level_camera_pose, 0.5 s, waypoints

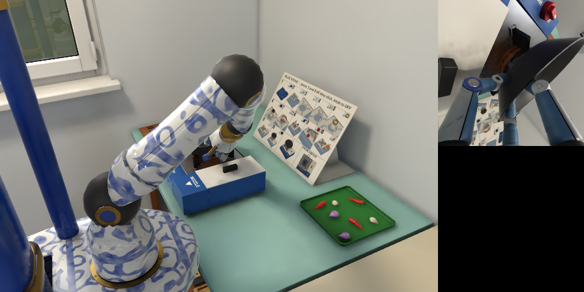R -40 596 1029, -30 70 65, -28 -72 64, 0, tips 0 -13 145, 4 1 145, -5 1 144. Base. Camera 738, -2 50 87, 100 5 0
R490649507470570565472428564000t500500500i500500500m500500500 B500500500

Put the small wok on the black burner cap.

R490650507470569566472427563032t500524485i471484472m531485472
